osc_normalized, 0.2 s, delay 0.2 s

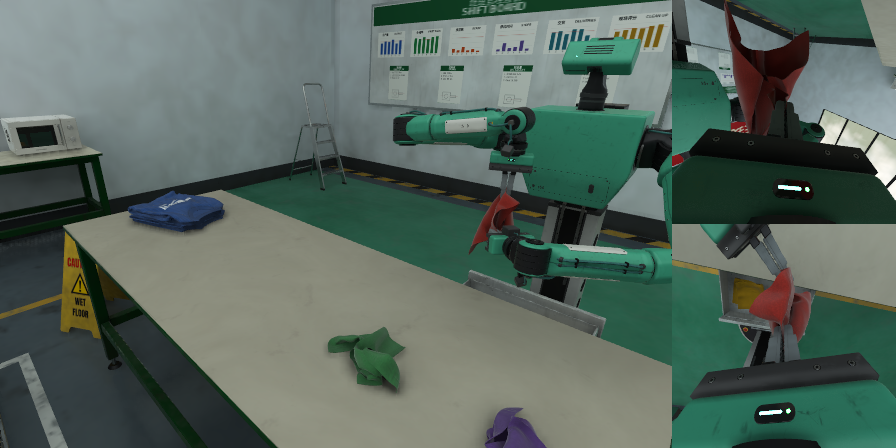R 445 -85 1124, -1 0 -100, 35 -93 0, 3. L 506 -76 1022, -70 -70 -12, 71 -70 -1, 2. Base. Camera 1563 296 1459, -67 -64 -37, -69 72 0

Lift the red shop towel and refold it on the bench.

[0.006, -0.012, 0.082, 0.002, 0.012, -0.075, 0.90, 0.005, 0.090, 0.164, 0.097, -0.085, 0.049, 0.99, 0.000, 0.000, 0.000]
